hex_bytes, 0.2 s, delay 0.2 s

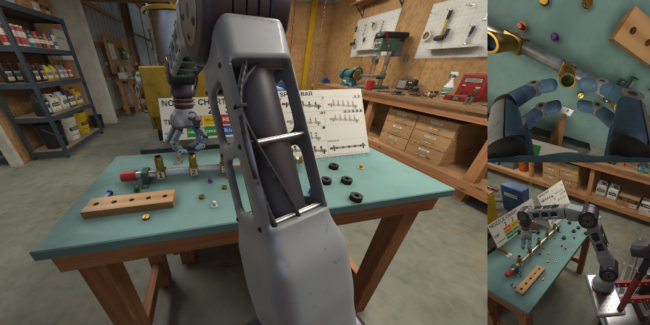R -191 270 600, -3 100 -4, -75 -4 -66, 28, tips 18 -23 131, 18 21 131, -18 20 130, -18 -19 130. Base. Head -47 27. Camera 366, 0 46 89, 100 0 0

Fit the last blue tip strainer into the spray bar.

7F48417E980282682CC5280080F800800800800800800800800800800800800800800800
